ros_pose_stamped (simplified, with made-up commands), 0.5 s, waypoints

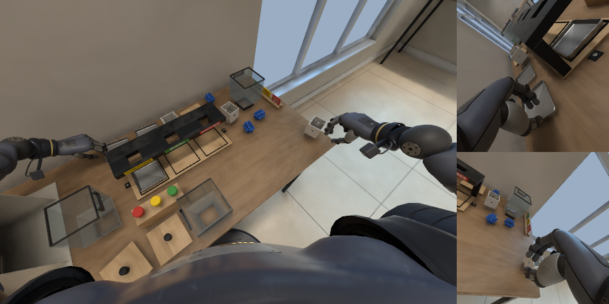R 400 -410 951, 25 4 -97, 95 16 26, 16, tips 15 31 124, 24 63 126, 7 62 125, -10 40 66, -22 39 59. L 562 464 796, 22 -10 -97, -32 93 -17, 20, tips 15 -29 124, 24 -64 125, 6 -64 125, -10 -40 66, -21 -39 59. Base. Camera 118 -11 1406, 52 -8 -85, -16 -99 0
right_pose: {position: {x: 0.4001, y: -0.4102, z: 0.9514}, orientation: {x: 0.639, y: 0.758, z: 0.099, w: 0.083}}
right_gripper: {position: 0.0162}
right_thumb: {thumb_x: 0.0147, thumb_y: 0.0313, thumb_z: 0.1242}
right_index: {index_x: 0.0238, index_y: 0.0626, index_z: 0.1255}
right_middle: {middle_x: 0.0066, middle_y: 0.0624, middle_z: 0.1254}
right_ring: {ring_x: -0.0103, ring_y: 0.0396, ring_z: 0.0661}
right_little: {little_x: -0.0217, little_y: 0.0392, little_z: 0.0593}
left_pose: {position: {x: 0.5622, y: 0.4640, z: 0.7959}, orientation: {x: -0.172, y: 0.977, z: -0.070, w: 0.102}}
left_gripper: {position: 0.0199}
left_thumb: {thumb_x: 0.0152, thumb_y: -0.0293, thumb_z: 0.1244}
left_index: {index_x: 0.0235, index_y: -0.0640, index_z: 0.1252}
left_middle: {middle_x: 0.0062, middle_y: -0.0644, middle_z: 0.1255}
left_ring: {ring_x: -0.0099, ring_y: -0.0398, ring_z: 0.0663}
left_little: {little_x: -0.0214, little_y: -0.0392, little_z: 0.0595}
base: {forward: 0.0000, left: 0.0000, turn_left: 0.000}

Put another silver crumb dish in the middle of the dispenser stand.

right_thumb: {thumb_x: 0.0147, thumb_y: 0.0314, thumb_z: 0.1242}
right_index: {index_x: 0.0236, index_y: 0.0628, index_z: 0.1255}
right_middle: {middle_x: 0.0067, middle_y: 0.0622, middle_z: 0.1254}
right_ring: {ring_x: -0.0104, ring_y: 0.0397, ring_z: 0.0663}
right_little: {little_x: -0.0216, little_y: 0.0399, little_z: 0.0589}
left_pose: {position: {x: 0.5606, y: 0.4654, z: 0.7579}, orientation: {x: -0.180, y: 0.976, z: -0.068, w: 0.098}}
left_gripper: {position: 0.0200}
left_thumb: {thumb_x: 0.0151, thumb_y: -0.0296, thumb_z: 0.1248}
left_index: {index_x: 0.0234, index_y: -0.0641, index_z: 0.1255}
left_middle: {middle_x: 0.0062, middle_y: -0.0640, middle_z: 0.1256}
left_ring: {ring_x: -0.0100, ring_y: -0.0399, ring_z: 0.0665}
left_little: {little_x: -0.0210, little_y: -0.0392, little_z: 0.0593}
base: {forward: 0.0000, left: 0.0000, turn_left: 0.001}
